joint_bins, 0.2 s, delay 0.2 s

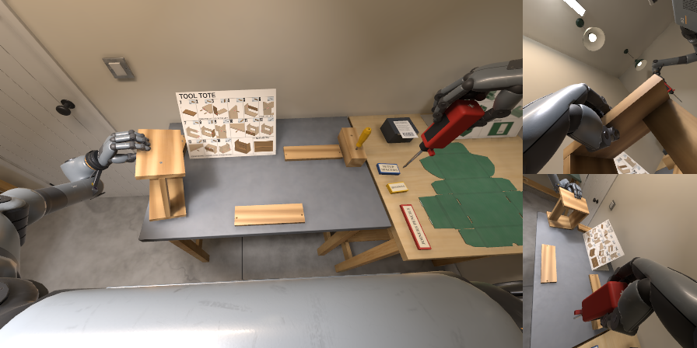R joints -10 69 42 121 102 -93 -25, 419 -420 493, 2 -3 -100, 68 73 -1, 36, tips 10 20 123, 26 72 124, 6 73 124, -14 43 57. L joints 41 59 -93 45 37 105 42, 532 343 296, 25 -91 -32, -8 31 -95, 9, tips 17 -35 123, 25 -61 124, 6 -61 123, -14 -60 120. Torso joints 922. Base. Head -2 58. Camera 120 -3 783, 53 -2 -85, -4 -100 0

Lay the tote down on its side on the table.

128 128 128 127 128 128 127 57 128 128 128 128 128 128 128 128 128 128 128 128 136 147 128 168 113 91 121 0 128 128 128 128 128 128 128 128 128 128 128 128 128 128 128 128 128 128
